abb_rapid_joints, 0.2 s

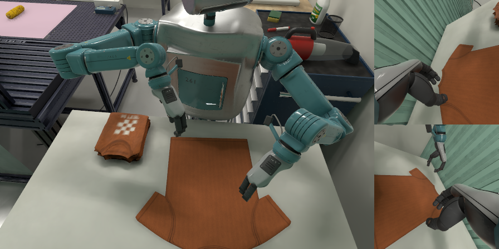R joints 104 33 -75 130 73 -79 54, 406 -27 229, 0 0 -100, 72 69 0, 36, tips 15 21 124, 21 72 125, 4 72 125. L joints 61 48 -30 114 67 -89 12, 523 234 180, -1 0 -100, -84 54 1, 40, tips 15 -20 124, 21 -74 126, 4 -74 125. Torso joints 242. Base. Camera 814 117 751, -62 -16 -77, -27 96 1
T_ROB_R: MoveAbsJ [104.1,33.4,-74.9,130.0,73.3,-79.2,54.4], vmax, fine, tool0;
T_ROB_R: g_MoveTo 36.2;
T_ROB_R: Set_thumb [15.3,20.9,123.9];
T_ROB_R: Set_index [21.1,72.1,125.1];
T_ROB_R: Set_middle [4.2,72.2,125.1];
T_ROB_L: MoveAbsJ [61.4,48.4,-30.4,113.8,66.5,-88.5,12.3], vmax, fine, tool0;
T_ROB_L: g_MoveTo 39.5;
T_ROB_L: Set_thumb [15.1,-19.6,124.2];
T_ROB_L: Set_index [21.0,-74.3,125.6];
T_ROB_L: Set_middle [4.2,-73.8,125.1];
Set_torso [242.2];
Set_base [0.0,0.0,0.0];

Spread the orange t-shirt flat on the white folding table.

T_ROB_R: MoveAbsJ [101.0,36.4,-75.1,133.1,73.5,-75.3,47.9], vmax, fine, tool0;
T_ROB_R: Set_thumb [15.4,21.2,124.0];
T_ROB_R: Set_index [21.0,72.6,125.1];
T_ROB_R: Set_middle [4.2,72.4,125.1];
T_ROB_L: MoveAbsJ [63.7,42.9,-33.9,109.2,65.2,-87.4,7.8], vmax, fine, tool0;
T_ROB_L: Set_thumb [15.5,-19.3,124.6];
T_ROB_L: Set_index [21.0,-74.2,124.9];
T_ROB_L: Set_middle [4.2,-73.3,125.1];
Set_base [-0.1,0.0,0.0];
